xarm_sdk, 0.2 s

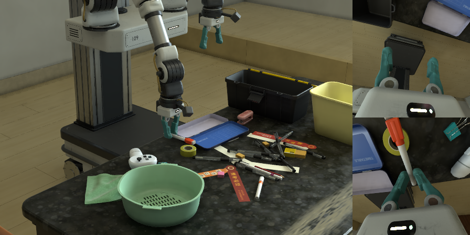R 502 -306 487, 1 0 -100, 5 -100 0, 9. L 402 5 682, 0 0 -100, 0 -100 0, 72. Camera 1585 -1495 1225, -61 69 -39, 75 67 0
right.set_servo_cartesian([501.9, -305.6, 487.3, 179.8, -0.3, 2.9])
right.set_gripper_position(104)
left.set_servo_cartesian([402.1, 5.3, 682.3, -179.9, 0.1, 0.0])
left.set_gripper_position(850)

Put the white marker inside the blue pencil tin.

right.set_servo_cartesian([499.6, -295.3, 490.1, 180.0, 0.2, 12.9])
right.set_gripper_position(1)
left.set_servo_cartesian([402.5, 5.0, 682.1, -179.9, 0.1, 0.0])
